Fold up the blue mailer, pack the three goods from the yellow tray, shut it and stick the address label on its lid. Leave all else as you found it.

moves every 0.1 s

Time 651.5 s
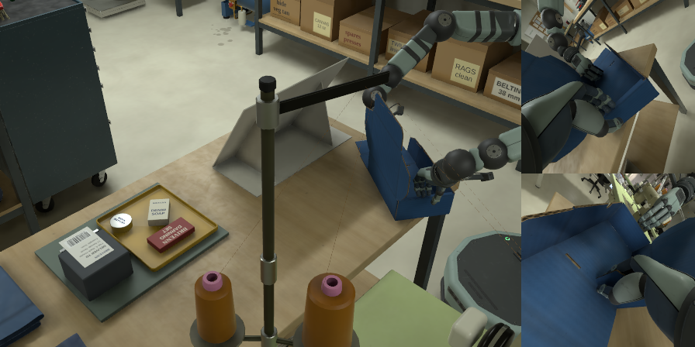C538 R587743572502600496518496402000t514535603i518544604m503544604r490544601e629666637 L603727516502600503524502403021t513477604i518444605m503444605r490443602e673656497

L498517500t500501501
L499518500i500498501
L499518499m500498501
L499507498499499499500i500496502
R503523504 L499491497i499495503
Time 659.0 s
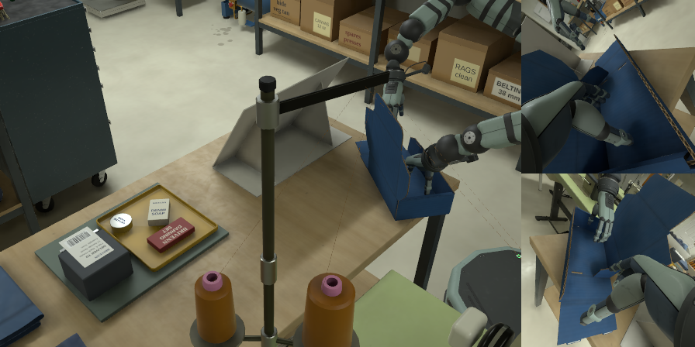C538 R597719594519598490456499410060t513489603i513588604m505537562r492534556e649648662 L601735540500600501543501410073t512504605i518418606m503417605r489417602e659646485

L500529503
L501518501
hold
L501500500
hold
hold
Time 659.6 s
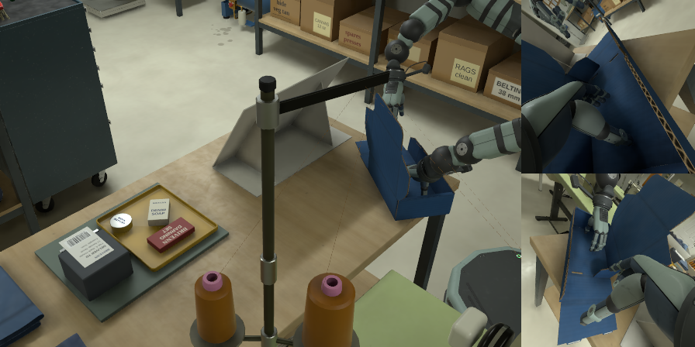C538 R597719594519598490456499410060t513489603i513588604m505537562r492534556e650649662 L600743541500600500543500410074t512504605i518417606m503417605r489416602e656652486

L501502499
L501504499
L501506499
L502509499
L502511499
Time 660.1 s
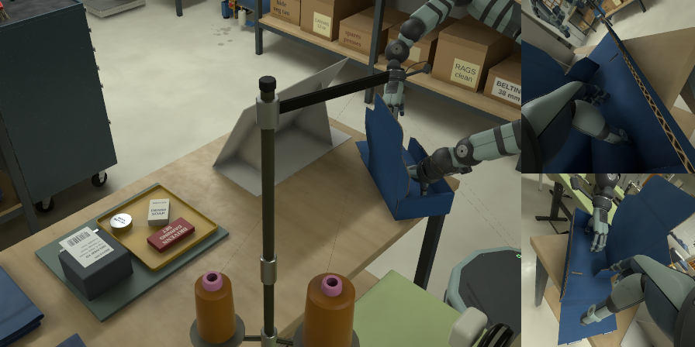C538 R597719594519598490456499410060t513489603i513588604m505537562r492534556e650649662 L600744541499600501543502410073t512504605i518418606m503418605r489416602e656653486

L502513498m500498501
L502514498t501500500i500499499m500497501
hold
Lm500495501
Lt500498500m499495502
